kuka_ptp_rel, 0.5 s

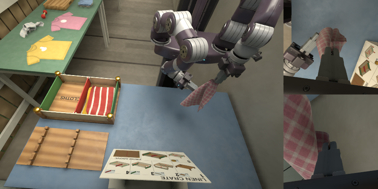R joints -23 65 20 133 -39 -109 -15, 321 69 1039, 48 86 -19, -85 51 15, 2. L joints -17 0 20 110 0 50 -68, 364 97 1195, 0 0 -100, 100 9 0, 2. Torso joints 850. Base. Camera 808 -234 1644, -56 -2 -83, -14 99 6

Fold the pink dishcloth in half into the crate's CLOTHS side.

R: PTP_REL {A1 -0.38, A2 -14.62, A3 3.54, A4 3.67, A5 6.51, A6 17.05, A7 -1.64}
R: GRIP(0.3)
L: PTP_REL {A1 0.66, A2 1.95, A3 -0.87, A4 -0.35, A5 -0.30, A6 -0.97, A7 -4.24}
L: GRIP(0.0)
